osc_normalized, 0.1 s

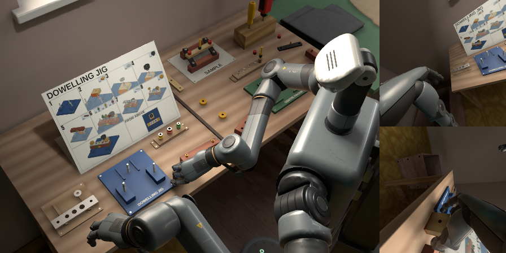R 448 57 38, 65 -23 -73, 34 94 2, 42, tips 17 6 124, 27 86 125, 6 44 74, -13 40 67. L 394 436 280, 0 0 -100, -100 0 0, 96, tips 17 13 122, 29 -106 123, 6 -107 125, -18 -107 121. Base. Camera 55 770 1226, 29 -58 -76, -89 -46 1

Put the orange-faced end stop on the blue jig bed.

[-0.008, 0.004, -0.005, -0.057, -0.157, -0.001, 0.14, 0.000, 0.000, 0.000, 0.000, 0.000, 0.000, 0.000, 0.000, 0.000, 0.000, 0.000, 0.000, 0.000, 0.000, 0.000, 0.000, 0.000, 0.000, -1.00, 0.000, 0.000, 0.000, 0.000, 0.000, 0.000, 0.000, 0.000, 0.000, 0.000, 0.000, 0.000, 0.000, 0.000, 0.000]
